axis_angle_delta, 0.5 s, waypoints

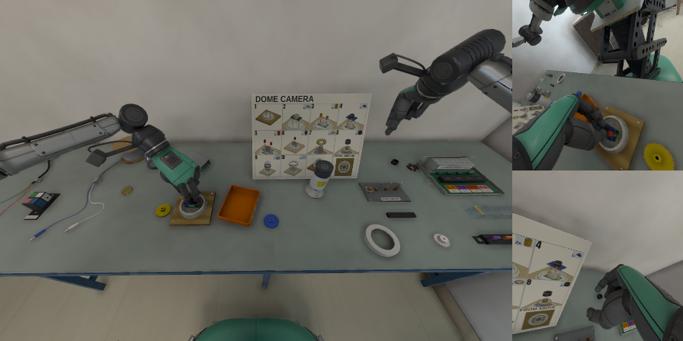R 632 -386 904, 1 -1 -100, 87 -49 1, 20, tips 14 23 125, 15 70 126, 6 44 74, -10 41 66, -21 39 59. L 476 194 781, 2 -1 -100, 54 84 0, 4, tips 16 -37 125, 24 -53 125, 6 -59 126, -10 -41 57, -21 -40 52. Base. Head 0 32. Camera 202 1 1179, 68 0 -74, 0 -100 0

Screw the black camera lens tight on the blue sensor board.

right position: 0.0 -0.1 -0.1; rotation: 0.82 0.57 0.02 0.1; gripper: 1.9; thumb: 0.0 0.0 0.0; index: 0.0 0.0 0.0; middle: 0.0 0.0 -0.1; ring: 0.0 0.0 0.0; little: -0.1 0.0 -0.1
left position: 0.2 -0.4 0.0; rotation: 0.00 -0.01 -1.00 58.1; gripper: 0.0; thumb: -0.1 -1.2 -0.4; index: -0.1 0.3 -0.1; middle: 0.0 0.8 -0.4; ring: 0.0 -0.2 -0.1; little: 0.0 -0.2 -0.1
base: 0.0 0.0 0.0
